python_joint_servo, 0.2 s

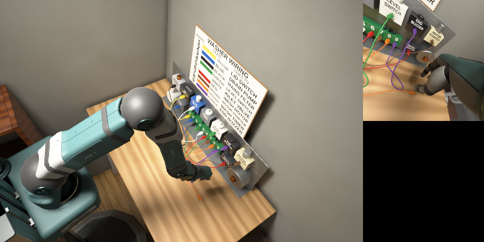R joints 28 48 122 -27 7, 503 -212 156, 4 6 -100, 83 -56 0, 15, tips 15 25 125, 15 68 126, 6 44 74. Torso joints 860. Base. Camera 110 -425 1134, 44 40 -80, 73 -68 7
arm.servo_j([0.485, 0.830, 2.136, -0.476, 0.130])
arm.gripper.move(0.015)
arm.move_thumb(0.015, 0.025, 0.125)
arm.move_index(0.015, 0.068, 0.126)
arm.move_middle(0.006, 0.044, 0.074)
torso.move(0.860)
base.move(0.000, 0.000, 0.000)

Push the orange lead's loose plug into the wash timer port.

arm.servo_j([0.518, 0.877, 2.091, -0.485, -0.149])
